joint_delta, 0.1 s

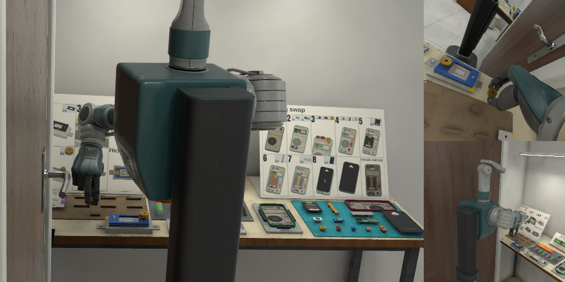R joints 71 -11 -82 12 101 -103 -137, 557 45 66, -3 1 -100, -94 34 3, 17, tips 14 29 125, 25 60 126, 6 62 125, -10 43 56, -22 42 51. Torso joints 778. Base. Camera -1098 444 768, 88 -39 -29, -38 -92 9

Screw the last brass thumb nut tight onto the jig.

R495532504564503505532485t501512497i498493497m500496498r500500500l501499501 B500500500
